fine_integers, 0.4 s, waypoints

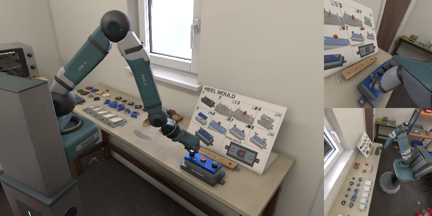R 334 -422 88, 41 1 -91, 2 -100 0, 5, tips 16 33 125, 16 60 126, 7 44 67. Base. Camera -451 -688 682, 80 42 -43, 46 -89 -2
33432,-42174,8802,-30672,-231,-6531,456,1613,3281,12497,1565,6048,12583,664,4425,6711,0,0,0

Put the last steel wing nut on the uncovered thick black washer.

33412,-42169,8742,-30689,-216,-6524,1438,1574,2457,12468,1509,6905,12562,667,4377,6816,0,0,0
